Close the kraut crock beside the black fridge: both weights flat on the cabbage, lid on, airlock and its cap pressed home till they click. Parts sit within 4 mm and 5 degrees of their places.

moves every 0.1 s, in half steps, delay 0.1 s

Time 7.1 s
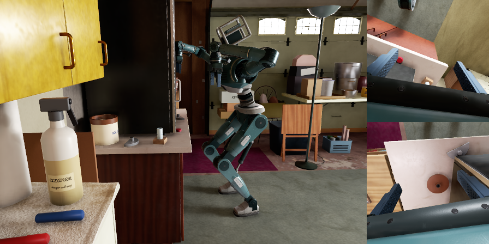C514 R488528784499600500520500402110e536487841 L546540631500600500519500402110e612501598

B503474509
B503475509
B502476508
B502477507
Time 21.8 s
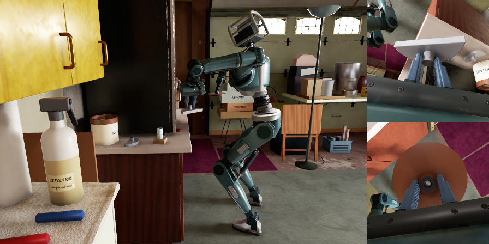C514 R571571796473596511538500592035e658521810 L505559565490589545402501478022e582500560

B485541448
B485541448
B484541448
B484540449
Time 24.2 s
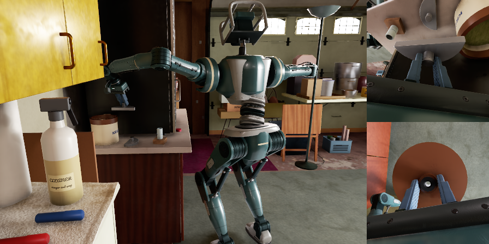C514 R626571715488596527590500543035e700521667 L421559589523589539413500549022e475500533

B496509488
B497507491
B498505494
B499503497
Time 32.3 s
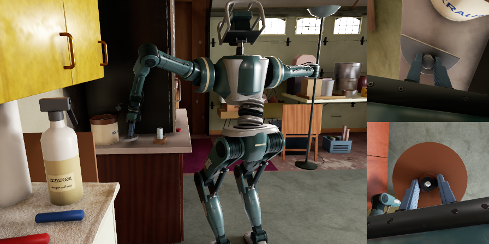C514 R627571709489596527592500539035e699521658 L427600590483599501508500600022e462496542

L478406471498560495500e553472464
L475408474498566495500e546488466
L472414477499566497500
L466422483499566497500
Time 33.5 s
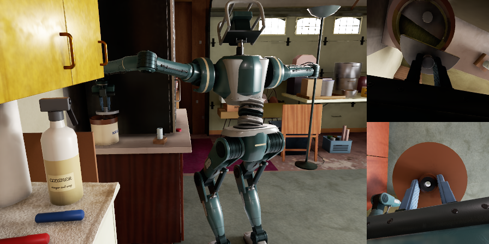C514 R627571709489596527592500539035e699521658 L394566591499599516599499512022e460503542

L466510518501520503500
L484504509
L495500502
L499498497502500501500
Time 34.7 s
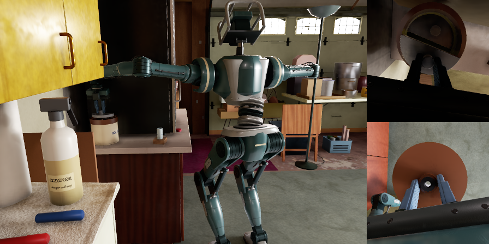C514 R627571709489596527592500539035e699521658 L387571595500599517600500499022e453509550

L500532500
L502542501
L500546500
L501540498
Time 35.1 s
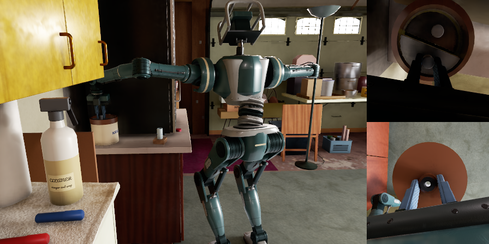C514 R627571709489596527592500539035e699521658 L387579595500599517600500499022e452511551

L501530498
L500520500
L500510500
hold
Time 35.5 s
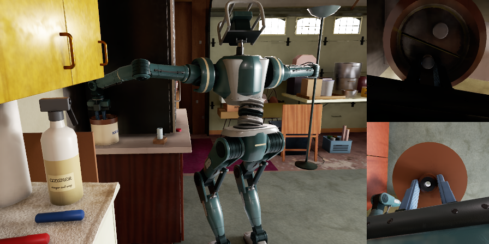C514 R627571709489596527592500539035e699521658 L387585595500598517600500499022e451512552

hold
hold
L500502500500500500510
hold
hold
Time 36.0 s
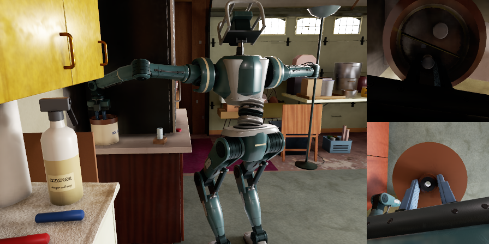C514 R627571709489596527592500539035e699521658 L387585595500598518600500499028e451512552

hold
L500490500
L500472500e502500494
L510450497e514492479
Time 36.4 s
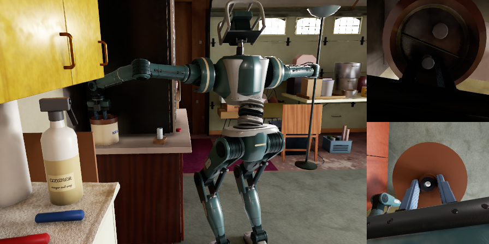C514 R627571709489596527592500539035e699521658 L387585595500598518600500499032e451512552

L528434493
L556436490
L588458491
L608478494
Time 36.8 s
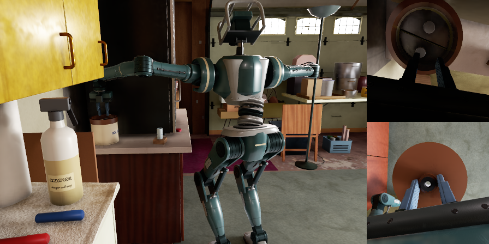C514 R627571709489596527592500539035e699521658 L393573594500598517600500499032e456507545

L618490497
L618496502e565470449
L618500502
L618504504
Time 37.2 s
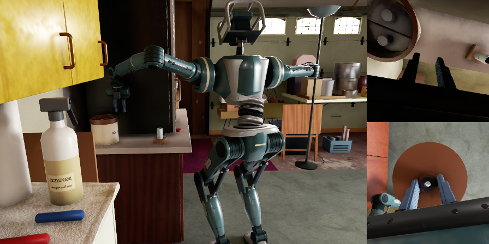C514 R627571709489596527592500539035e699521658 L417569593499599517600501499032e470498533

L619504506
L613504504
L604504505e553486476
L585504505
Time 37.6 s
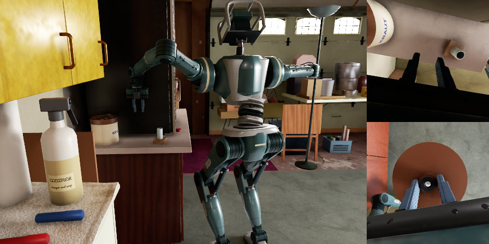C514 R627571709489596527592500539035e699521658 L442570594499599517600501499032e484492526

L560502504
L535502504
hold
hold
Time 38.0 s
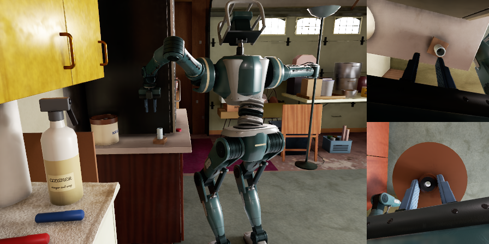C514 R627571709489596527592500539035e699522658 L456570595500599517600500499032e491490524

hold
L500500500
B498501502
B491504507
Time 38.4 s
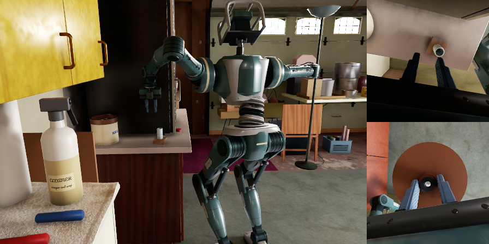C514 R627571709489596527592500539035e699522658 L457570595500599517600500499032e491490524

B481507515
B471510524
B462513531
B455516537
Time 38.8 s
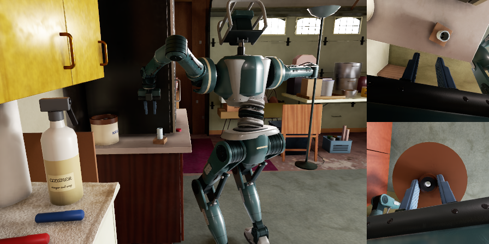C514 R621571702487596526590500544035e696522655 L457570578499599517600500504032e494490512

B448518543
B442520548
B438521550
L501500498 B437521552
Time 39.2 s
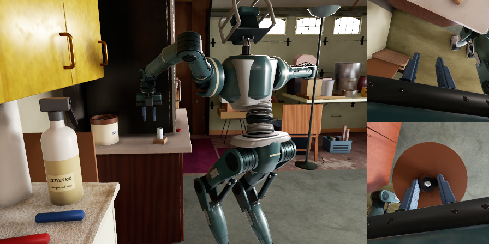C514 R607571682484596524583500555035e688522646 L461570538497599517598500518032e506490479

B436521553
B437521552
B440520550
B444519546
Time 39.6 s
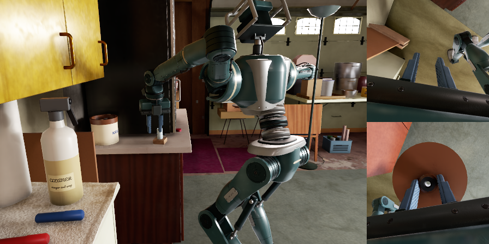C514 R595571656480596522574500568035e681522634 L474570491494598516594500533032e527490440

B450517542
B456515536
B465512530
B474509522
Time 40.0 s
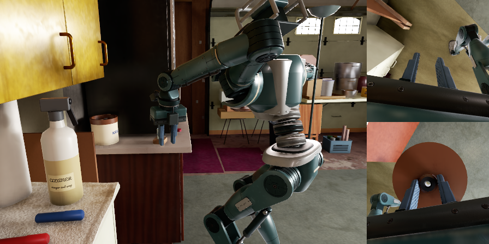C514 R588571636478596519565500576035e676522623 L488570457492598516590500544032e548490411

B483506514
B493503506
B501503506
B505506513
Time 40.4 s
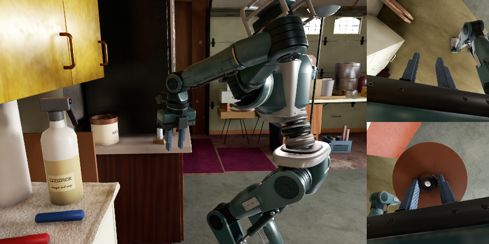C514 R587571630477596518562500578035e675522619 L493570447492598515588500547032e557490401

B508512525
B511517536
B514522546
B517526555
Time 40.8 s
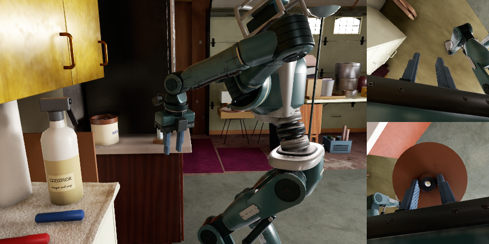C514 R570571627475596516555500583035e661522623 L492570437491599514584500555032e559490398

B519529563
B520532569
B521534573
B522536577
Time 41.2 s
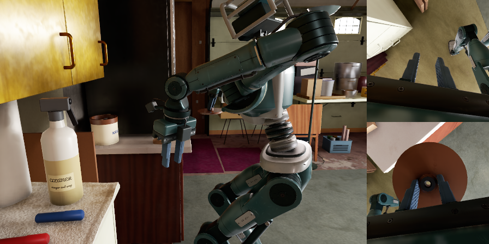C514 R532571614473596511538500593035e625522628 L493570413488599512572500570032e566490388

B523537579
B524538579
B523537577
B522535574
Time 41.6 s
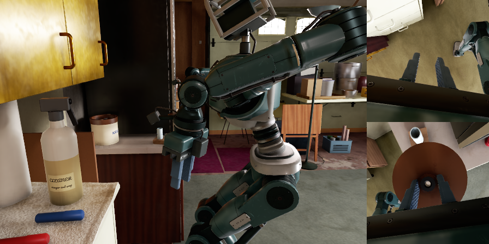C514 R491571589471596504515500599035e578521625 L500570384486599509553500585032e577490377

B520532570
B519530565
B517526557
B515522548
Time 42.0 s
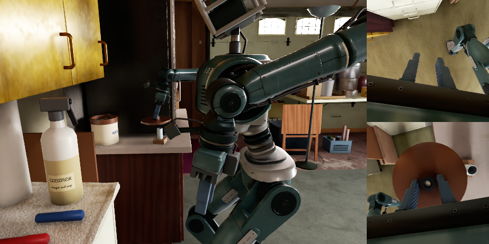C514 R461571560471596498494500600035e537521612 L512570362484599506534500594032e589490370

B512518539
B509513529
B506508518
hold
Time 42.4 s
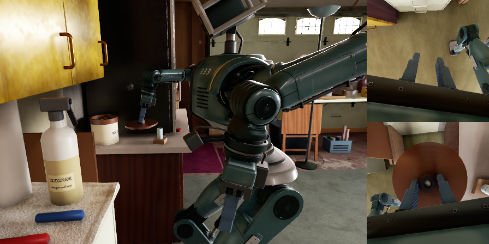C514 R447571543471596495484500599035e515521601 L520570351483599504524500597032e596490368

hold
hold
hold
hold
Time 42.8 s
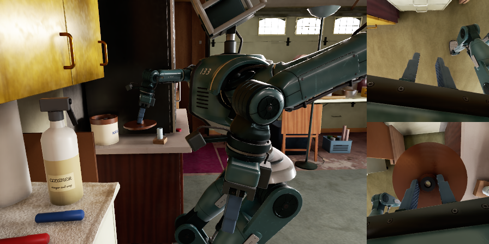C514 R447571542471596495483500599035e513522600 L520570351483599504524500597032e597490367

R485494512500504500500
R467492527500508500500
R446488544500514500500
R430484560502520501500
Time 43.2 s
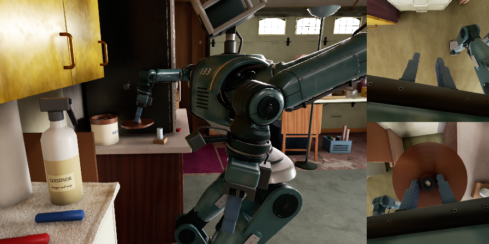C514 R444570545471596496486500599035e513521600 L520570350483599504524500597032e597490367

R418480569502526501500
R412478573502528501500
R412478575501532503500
R411480577501534503500
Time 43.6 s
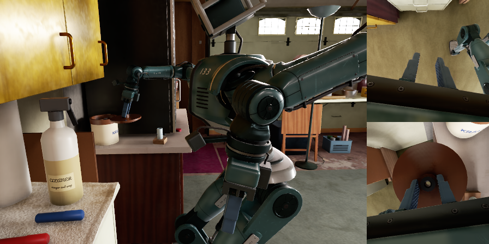C514 R424567561471596502507500600035e506517599 L520570350483599504524500597032e597490367

R409484576503534503500e445468476
R408488573502534505500
R408494573502532505500
R410502574501530504500
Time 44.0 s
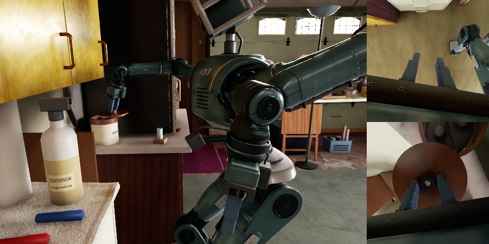C514 R405565578471595510532499595035e495512594 L520570350483599504524500597032e597490367

R416508568501526504500
R426510559502520505500
R444506544503512503500
R465502528501506503500
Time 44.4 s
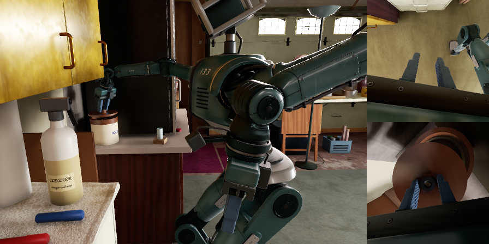C514 R388567592471594516547500588035e480510585 L520570350483599504524500597032e597490367

R483500513
hold
hold
hold
hold
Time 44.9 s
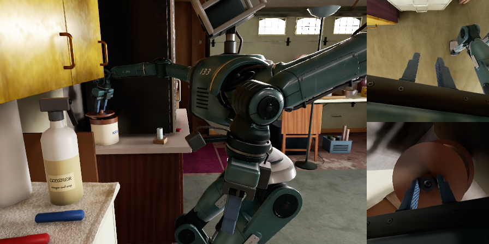C514 R385568594471594516549500587035e476511581 L520570350483599504524500597032e597490367

hold
R502494501
hold
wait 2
R504502514
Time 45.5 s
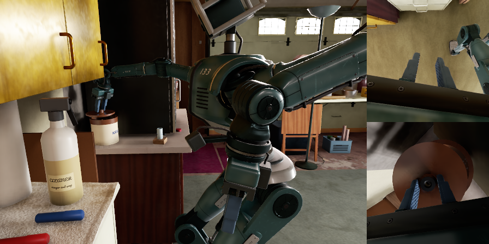C514 R385567595471594516549500587035e476511582 L520570350483599504524500597032e597490367

R506506530
R508510537
R508510532
R506512519
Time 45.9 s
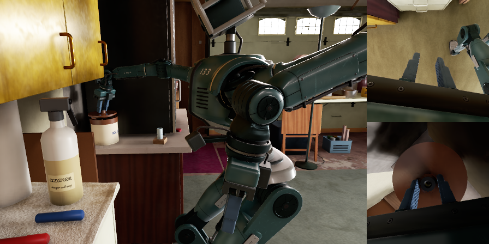C514 R386570600471594516549500587035e476512582 L520570351483599504524500597032e597490367

R502512505
R501512498
R501512498
R500508500
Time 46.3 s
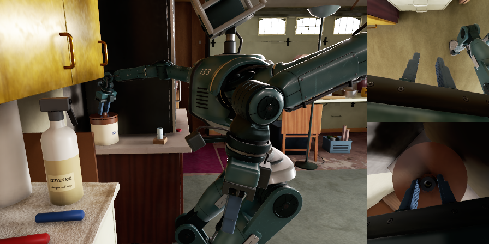C514 R386573602471594517549500587035e477514583 L520570350483599504524500597032e597490367

hold
hold
R500502500501500498519
hold
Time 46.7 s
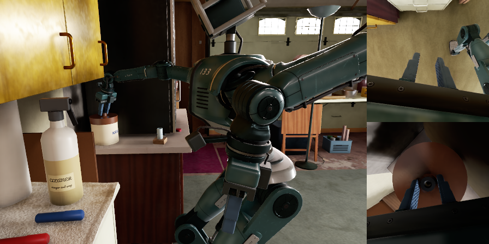C514 R386574602470594516549500587036e477514583 L520570350483599504524500597032e597490367

hold
hold
R502498501
R503482499
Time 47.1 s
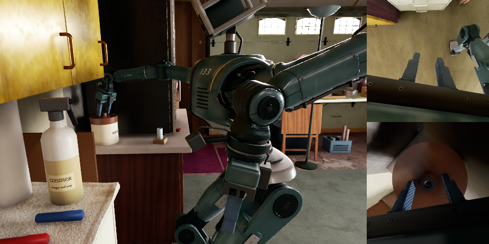C514 R386574602471594517549500587054e476514582 L520570350483599504524500597032e597490367

R510464497500500500508
R540464489500496500500
R574476482500490500500
R598498482500486500500e601508563
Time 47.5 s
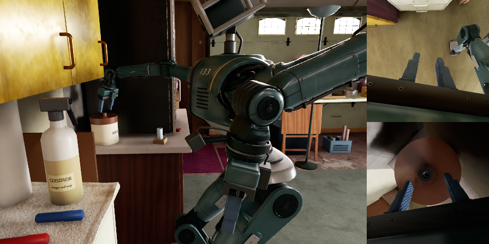C514 R392568600471594516547499588062e481512586 L520570350483599504524500597032e597490367

R609514486498482499500e607526557
R614526490499478497500e612540548
R615530492499478497500e614552536
R613532493498476499500e615558524
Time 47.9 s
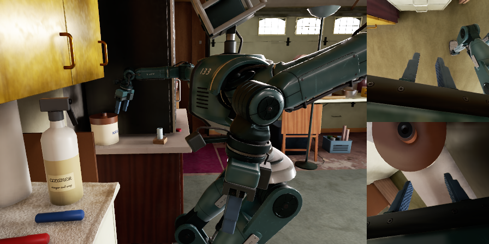C514 R415571597469594512534499594062e504517598 L520570350483599504524500597032e597490367

R612534495498476499500e612562512
R612536495500476500500e614562500
R612536495500476500500e612558489
R612536495498478499500e612552478
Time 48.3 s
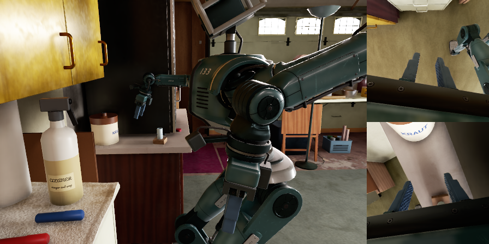C514 R439578596467594506517500599062e529530601 L520570350483599504524500597032e597490367

R610536497498480499500e613546468
R601534498500482500500e603534462
R589530495500486500500e591524460
R565520498500490500500e565516468
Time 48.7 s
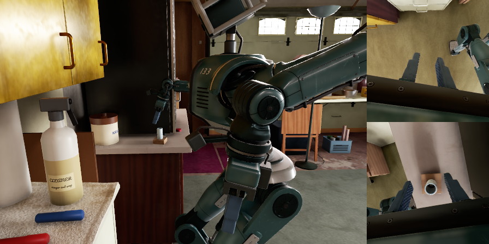C514 R462585595466594501503500600062e553540594 L520570350483599504524500597032e597490367

R543514498500494500500
R522508499
hold
hold
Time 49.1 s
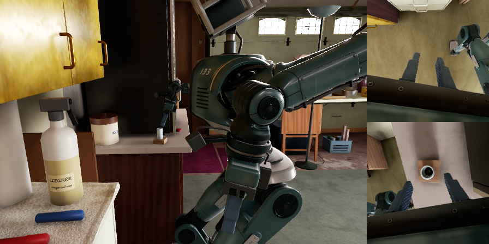C514 R470588595466594500499500600062e564542589 L520570350483599504524500597032e597490367

hold
hold
R493514502
R487528502
R483540500
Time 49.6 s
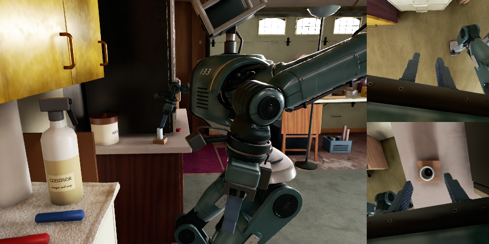C514 R469590595466594500499500600062e563542589 L520570350483599504524500597032e597490367

R481544500500500500487e483508507
R483542500
R487534502
R490526499
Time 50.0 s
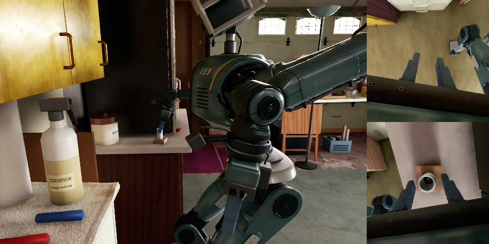C514 R465599595466594500499500600049e559543591 L520570350483599504524500597032e597490367

R494520500
R496512501
hold
hold
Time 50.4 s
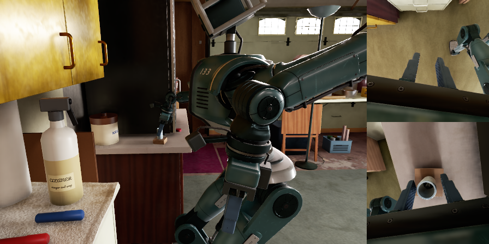C514 R464603595466594500499500600049e557543592 L520570350483599504524500597032e597490367

R501500498500500500460
R500500500500500500460
R502500501500500500460
R500500500500500500463
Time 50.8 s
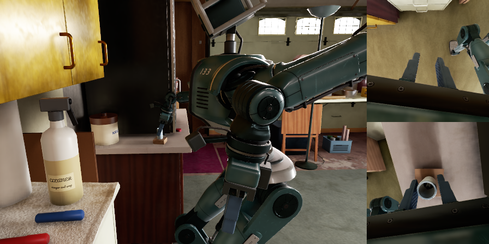C514 R464603595466594500499500600032e557543592 L520570350483599504524500597032e597490367

hold
R500500500
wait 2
R500482500e503506497
R498462499
